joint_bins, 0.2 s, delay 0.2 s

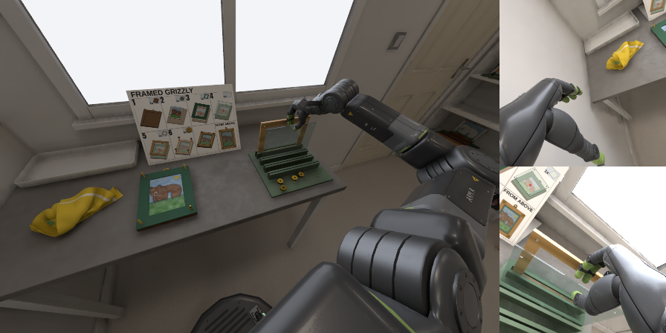R joints 137 96 -120 103 -112 57 -153, 470 -555 195, 20 -5 -98, 94 -26 20, 20, tips 15 29 124, 24 64 125, 6 64 125, -10 41 66, -21 39 59. L joints 59 120 -19 124 114 -74 21, 297 406 349, 0 0 -100, -100 0 0, 96, tips 15 12 123, 21 -106 124, 4 -106 125, -13 -107 122, -28 -104 102. Torso joints 230. Base. Head -36 41. Camera 108 -50 539, 55 -45 -71, -59 -81 6

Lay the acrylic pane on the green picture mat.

128 128 128 128 128 128 128 53 128 128 128 128 128 128 128 128 128 128 128 128 128 128 128 128 128 128 128 128 128 128 255 128 128 128 128 128 128 128 128 128 128 128 128 128 128 128 128 128 128 128 128 128
